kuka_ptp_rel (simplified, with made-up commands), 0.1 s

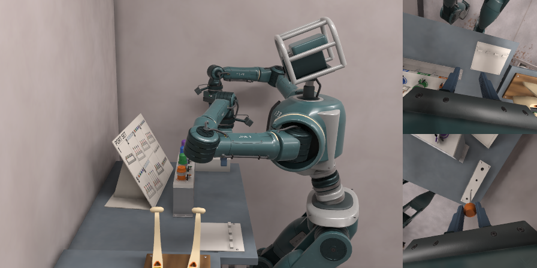R joints 123 62 -112 101 -74 95 -19, 441 -331 1010, -1 0 -100, 82 -57 -1, 27. L joints 98 43 -76 134 -72 100 -71, 288 132 995, -1 0 -100, -27 96 0, 45. Torso joints 333. Base. Camera -25 1522 1525, 26 -92 -29, -96 -28 2

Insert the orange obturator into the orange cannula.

R: PTP_REL {A1 0.23, A2 -3.38, A3 1.54, A4 -0.21, A5 1.91, A6 0.44, A7 3.30}
R: GRIP(16.6)
L: PTP_REL {A1 -0.02, A2 0.06, A3 0.01, A4 0.02, A5 -0.01, A6 -0.01, A7 -0.04}
